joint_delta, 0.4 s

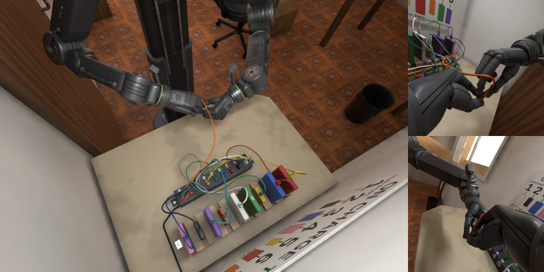R joints -23 35 -4 129 66 -52 -25, 340 -138 162, 4 40 -91, 70 64 31, 3, tips 13 28 105, 13 51 105, 6 37 62, -8 34 55, -18 33 50. L joints 17 12 -47 90 80 -55 5, 346 -129 144, -64 -61 -47, -70 71 3, 0, tips 12 -31 105, 14 -46 106, 5 -37 55, -8 -35 49, -18 -34 44. Torso joints 936. Base. Camera 671 -340 759, -35 25 -90, 57 82 1

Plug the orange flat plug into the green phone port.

R499499499500499501499497t501513496i502487497m500500498r500500498l501500499 Lt501490497i501510496m500500500r500500501l500500500 B500500500
